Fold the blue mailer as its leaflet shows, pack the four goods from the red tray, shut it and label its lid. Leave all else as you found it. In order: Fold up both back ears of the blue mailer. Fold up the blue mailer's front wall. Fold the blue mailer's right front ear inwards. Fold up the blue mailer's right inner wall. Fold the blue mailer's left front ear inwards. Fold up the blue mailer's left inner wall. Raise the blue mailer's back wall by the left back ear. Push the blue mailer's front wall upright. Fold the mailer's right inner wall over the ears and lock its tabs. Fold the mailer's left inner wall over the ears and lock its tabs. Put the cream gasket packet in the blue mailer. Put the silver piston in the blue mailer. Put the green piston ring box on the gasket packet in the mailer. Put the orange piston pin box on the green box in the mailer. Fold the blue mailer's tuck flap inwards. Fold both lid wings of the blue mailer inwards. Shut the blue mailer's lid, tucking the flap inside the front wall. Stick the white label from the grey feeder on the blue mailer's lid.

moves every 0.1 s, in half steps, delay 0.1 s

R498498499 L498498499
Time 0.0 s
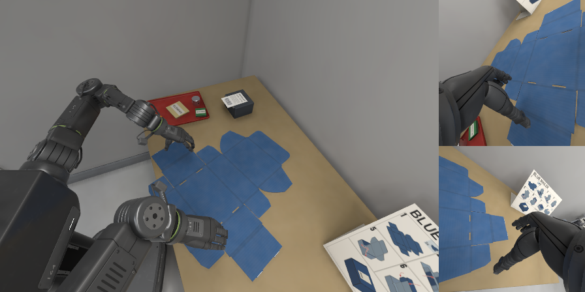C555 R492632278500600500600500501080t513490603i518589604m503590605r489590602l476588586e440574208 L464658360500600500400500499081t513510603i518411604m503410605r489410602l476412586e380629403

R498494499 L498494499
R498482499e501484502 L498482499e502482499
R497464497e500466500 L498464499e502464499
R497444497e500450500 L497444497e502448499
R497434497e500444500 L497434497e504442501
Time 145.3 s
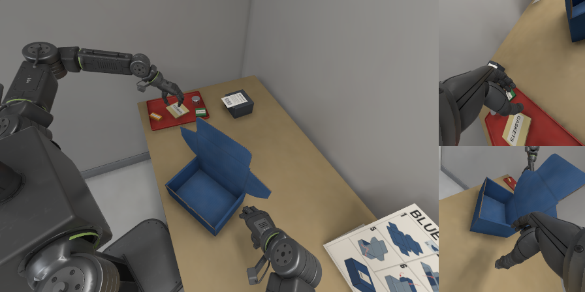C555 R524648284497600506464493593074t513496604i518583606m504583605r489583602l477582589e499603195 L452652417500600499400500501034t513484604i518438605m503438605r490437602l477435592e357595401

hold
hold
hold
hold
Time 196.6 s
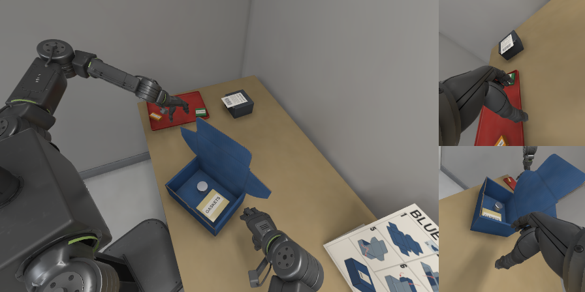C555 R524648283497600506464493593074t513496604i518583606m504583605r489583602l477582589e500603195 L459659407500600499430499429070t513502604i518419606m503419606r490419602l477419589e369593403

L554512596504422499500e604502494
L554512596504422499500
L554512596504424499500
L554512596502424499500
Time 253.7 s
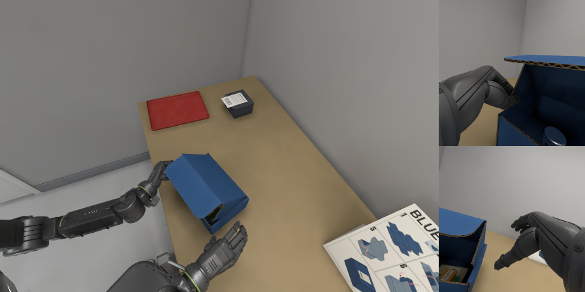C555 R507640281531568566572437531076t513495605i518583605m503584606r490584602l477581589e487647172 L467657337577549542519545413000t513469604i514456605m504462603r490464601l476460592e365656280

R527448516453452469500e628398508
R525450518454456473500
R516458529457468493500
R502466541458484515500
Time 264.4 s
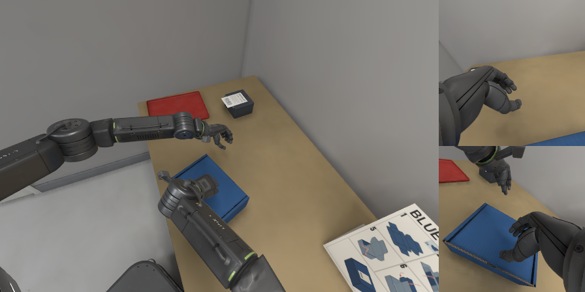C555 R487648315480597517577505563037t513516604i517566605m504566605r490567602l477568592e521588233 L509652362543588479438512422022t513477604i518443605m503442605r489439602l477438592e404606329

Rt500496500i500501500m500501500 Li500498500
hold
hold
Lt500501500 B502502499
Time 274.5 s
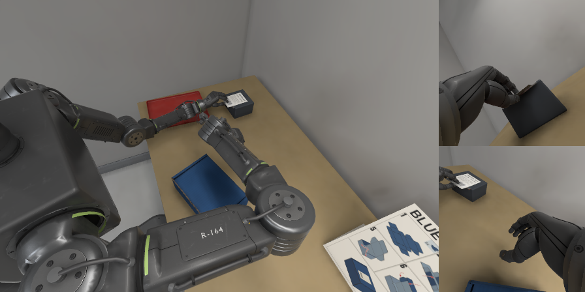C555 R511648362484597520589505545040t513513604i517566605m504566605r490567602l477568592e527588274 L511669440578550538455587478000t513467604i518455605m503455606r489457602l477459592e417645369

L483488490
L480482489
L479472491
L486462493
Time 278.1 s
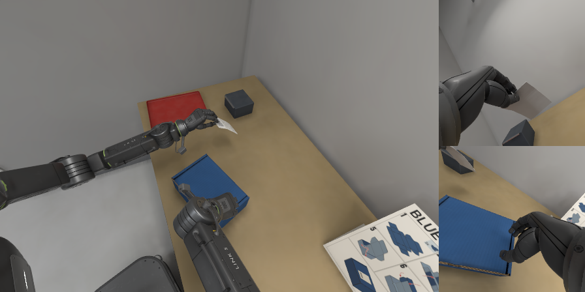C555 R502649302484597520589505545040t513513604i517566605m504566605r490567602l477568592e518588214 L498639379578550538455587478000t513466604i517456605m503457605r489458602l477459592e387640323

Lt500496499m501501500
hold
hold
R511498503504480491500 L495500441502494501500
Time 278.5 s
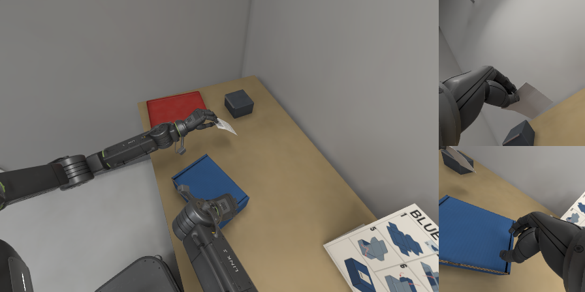C555 R502648301484597520589505545040t513513604i517566605m504566605r490567602l477568592e518588214 L498639378578550538455587478000t513466604i517456605m504456605r489458602l477459592e387641323

R522498507508460483500 L491500385505486503500
R533498508512446476500 L486500336507482504500
R535498507514440476500 L485498324509480504500
R537500509514438476500e509492465 L487500322510480506500e487552410
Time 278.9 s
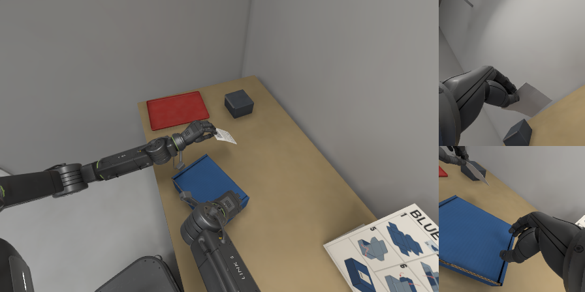C555 R505648303489597522577495563040t513513604i517566605m504566605r490567602l477568592e519588211 L496639361574550545455586477000t513466604i517456605m504456605r489458602l477459592e382645318

R540502510514438474500e507488469 L487502324508480506500e498552397
R538500513514438474500 L487502324507480504500e506548387
R538500513514438474500 L487502330507480504500e512542379
R538498511514438474500 L488510352507482502500e511526408
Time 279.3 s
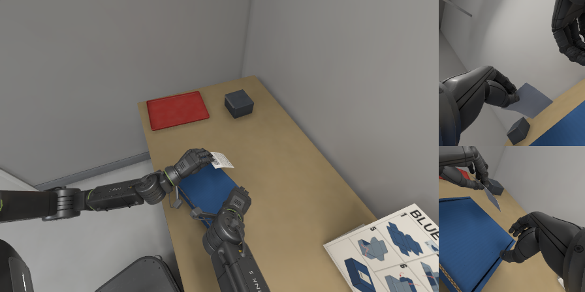C555 R512649305494597526549480585040t513513604i517566605m504566605r490567602l477568592e520586205 L494640332567551555455586476000t513466604i517456605m504456605r489458602l477459592e380653302

R538500511514438474500 L491516385505486503500e508512450
R538500513514438476500 L494516429504492501500e506504484
R535500514512442476500
R525500510508460483500
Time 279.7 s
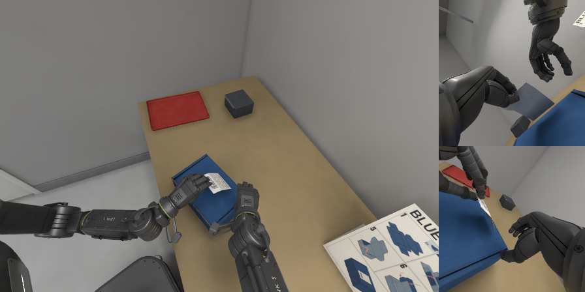C555 R519649307498595532513469594040t513513604i517566605m504566605r490566602l477568592e520582205 L493642315561550561455586475000t513466604i517456605m504456605r489458602l477459592e381657291

hold
R502498499
hold
R497498497500500500500 L498498499
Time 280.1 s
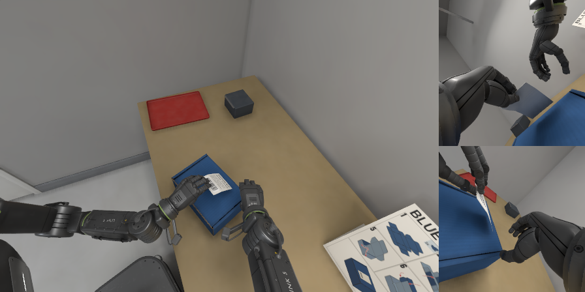C555 R521649309499594534498466594040t513513604i517566605m504566605r490566602l477568592e520577208 L493642314561549561455586475000t513466604i517456605m504456605r489458602l477459592e381657291

hold
hold
hold
R490500511 L499512502
R483502523 L498526507
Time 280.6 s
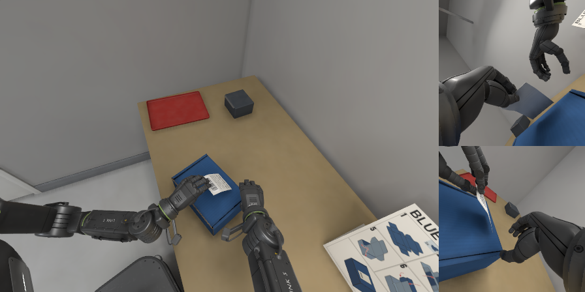C555 R521649308499594534498466594040t513513604i517566605m504566605r490566602l477568592e520577208 L493642314561549561455586475000t513466604i517456605m504456605r489458602l477459592e381657291

R476504533 L495536503
R475504538 L489540497
R473504538 L485538489
R472504536 L482538486
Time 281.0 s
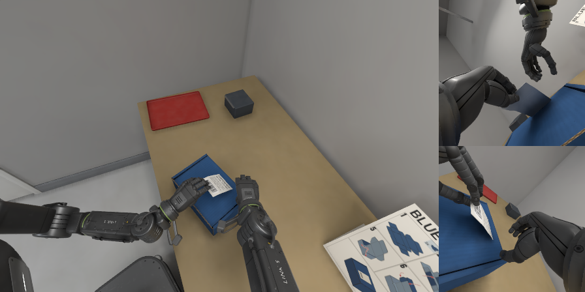C555 R518650314499594534499466594040t513513604i517566605m504566605r490566602l477568592e519579212 L492648315562549561455586475000t513466604i517456605m504456605r489458602l477459592e380657291

R474504536 L481538484
R474504536 L481538484
R475504538 L484538486
R476504535 L484536488
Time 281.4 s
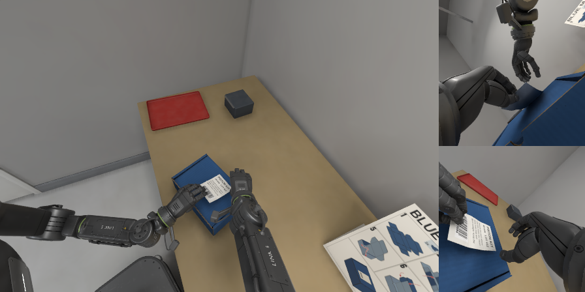C555 R514651320499594534498466594040t513513604i517566605m504566605r490566602l477568592e517581218 L489655312562549561456586475000t513466604i517456605m504456605r489458602l477459592e377657289

R481502523 L487526491
L492514494
hold
hold
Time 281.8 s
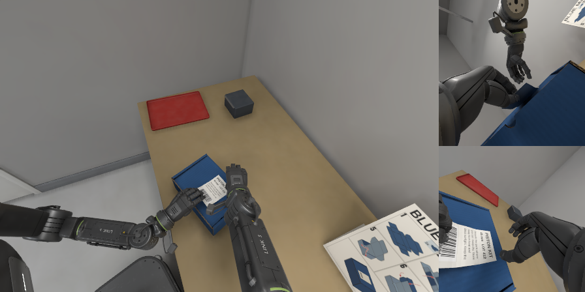C555 R511651324499594534499466594040t513513604i517566605m504566605r490566602l477568592e515582222 L488659311562549561455586475000t513466604i517456605m504456605r489458602l477459592e375657288

R498500499
hold
R485510514
R461528541
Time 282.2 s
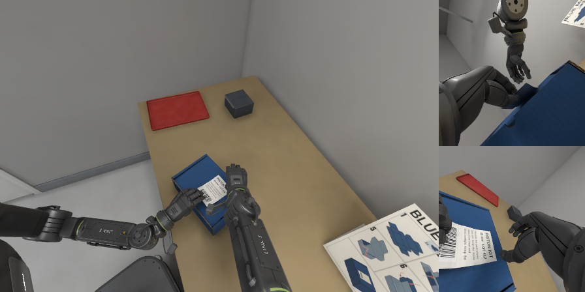C555 R511652324499594534499466594040t513513604i517566605m504566605r490566602l477568592e515582222 L488659311561549561455586475000t513466604i517456605m504456605r489458602l477459592e375657288

R451542552
R461544541
R478538520
R491528504
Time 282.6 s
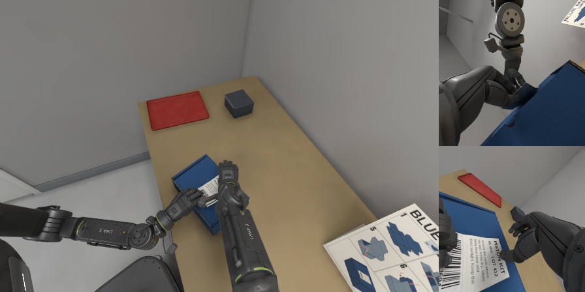C555 R505658331499594533498467594040t513513604i517566605m504566605r490566602l477568592e512588229 L488659311562550561455586475000t513466604i517456605m504456605r489458602l477459592e375657288

R498520499
Rt500499501 Lt502496499i500502500m500502499
R498508501
R499498502t500496501 Li500503499m500503499l500501500
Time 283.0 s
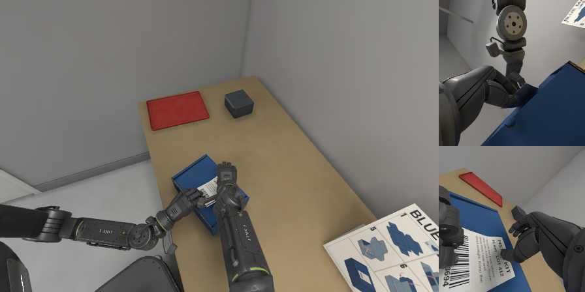C555 R505660331499594534499466594037t513516604i517566605m504566605r490566602l477568592e511591229 L488659311561549562455586475000t513467604i517456605m504457605r489458602l477459592e375657288

R488492493t500496501 Lt502495499
R469492475t500495501
R460494465502500499500 Lt501494498
R462500466t500498500
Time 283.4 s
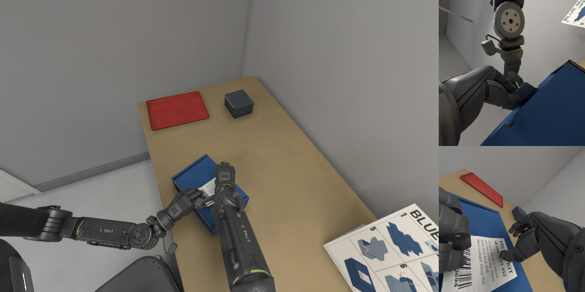C555 R502659330499594533499467594041t512512605i517566605m504566605r490566602l477568592e512592228 L488659311561550561455586475000t514466605i518456605m504457605r489458602l476460592e375657288

R476506477t500501500
R486516487
R495518495
Rt502499500
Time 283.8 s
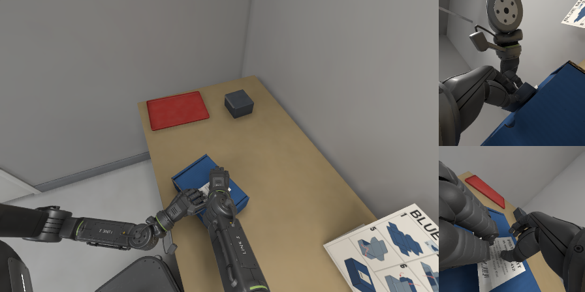C555 R499660326500594534498466594039t511514604i517566605m504566605r490566602l477568592e514596223 L488659311561549561455586475000t514466605i518456605m504457605r489458602l476460592e375657288

R498516501
Rt503496500
Rt503495501
Rt504494501
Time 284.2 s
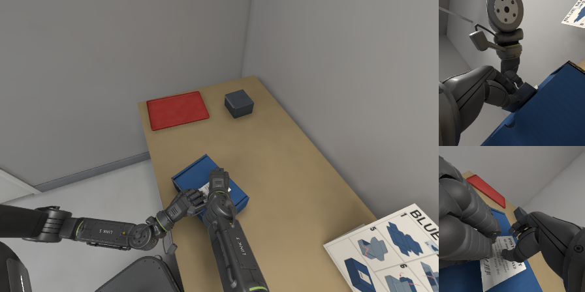C555 R499660325500594533498467594037t511517603i517566605m504566605r490566602l477568592e514596223 L488659311561549561455586475000t513466605i518456605m504457606r489458602l476460592e375657288

Lt501496499i500502499m500502499
Rt504493501 Lt500499500i500501500m500501500
Rt505492501 Lt500501500i500499500m500499500r500499500l500499500
Rt505492502 Lt500501500i500498500m500498500r500498500l500498500
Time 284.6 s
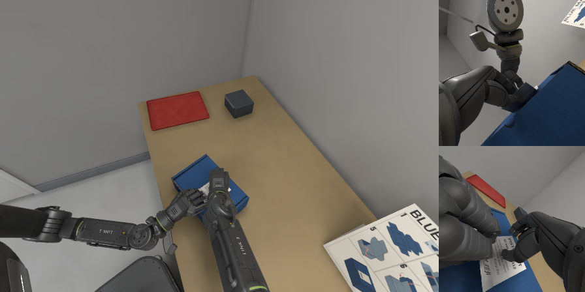C555 R499660325499594533498467594037t511516603i517566605m504566605r490566602l477568592e514596223 L488659311562549561455586475000t513467605i518456605m504457606r489458602l476460592e375657288

Rt505491502 Lt500502500i500497500m500497500r500497500l500497500
Rt506491502 Lt500502500i500497500m500497500r500497500l500497500
Rt506490501 Lt500506499i500494500m500493500r500493500l500492501
Lt500509499i500492500m500491500r500493500l500486500
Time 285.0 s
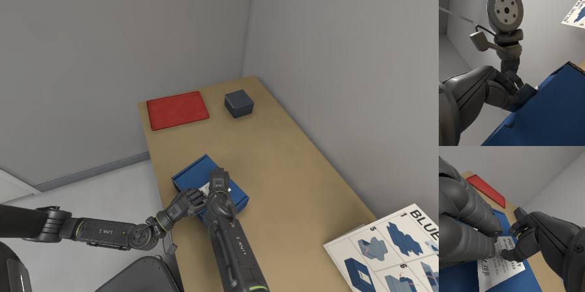C555 R499660325500594533498467594037t511516604i517566605m504566605r490566602l477568592e514596223 L488659311562549561455586475004t513470605i518453605m504454606r489455602l477457592e375657288

Rt506489501 Lt500509499r500492500l500487500
Lt499507499r500494501l500493499
Rt507488501 Lt499505499l500497499
Lt498502500
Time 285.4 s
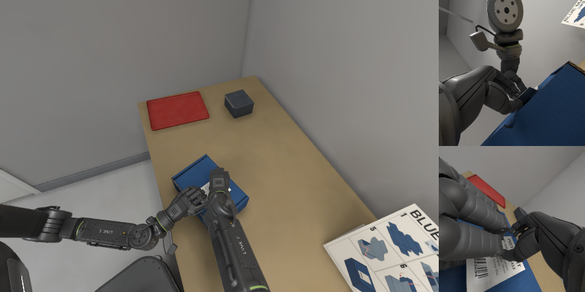C555 R499660326500594533498467594038t512515604i517566605m504566605r490566602l477568592e514595223 L488659311562549561455586475021t514479604i518446605m504446606r489446602l476444592e375657288

Rt507487501
Lt498499500
Rt507486501 Lt498498500
L496498499t498497500
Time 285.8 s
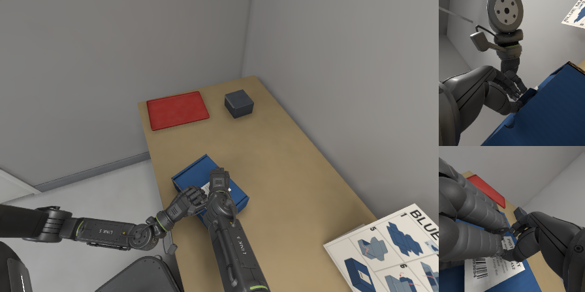C555 R499660326500594533498467594038t512515604i517566605m504566605r490566602l477568592e514595223 L488659311562549561455586475022t513480604i518446605m504446606r489445603l476443591e375657288

L493498498
Rt507485500 L493498496t499497500
Rt508485500 L492498494t501498500
L490496492
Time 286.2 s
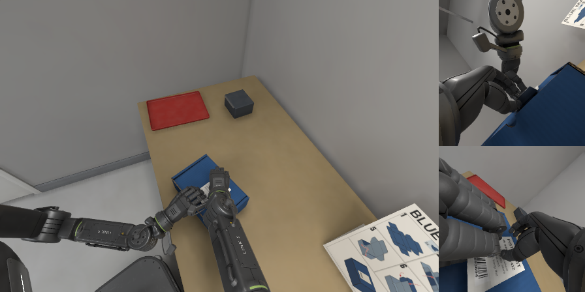C555 R499660326500594533498467594038t512515604i517566605m504566605r490566602l477568592e514595223 L487659310562549561455586475019t512477604i518446605m504446606r489445603l476443591e374657288

Rt508484500 L487496491
L482494486
Rt508484500 L477492483
L471486476
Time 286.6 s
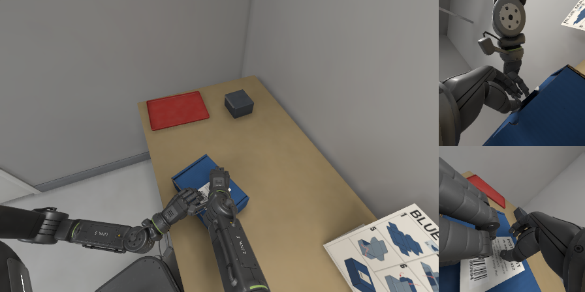C555 R499660326500594533498467594039t512515604i517566605m504566605r490566602l477568592e514595223 L485658308561550561455586475018t512476604i518446605m504446606r489445603l476443591e373657287

L463482470
Rt509483500 L455476462e463496487
L452472459e461494485
L463478468e471496491
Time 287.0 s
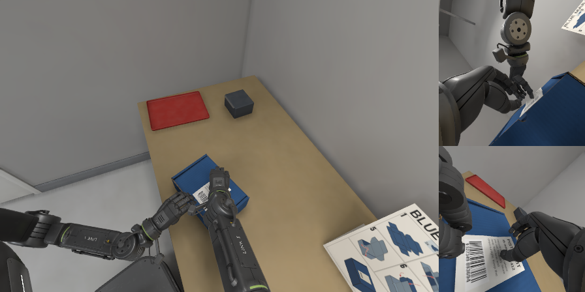C555 R499660326500594534498466594039t512514604i517566605m504566605r490566602l477568592e514595223 L479655303562549561455586475018t512476604i518446605m504446606r489445603l476443591e368657285

hold
hold
L498498501
Rt509482499
hold
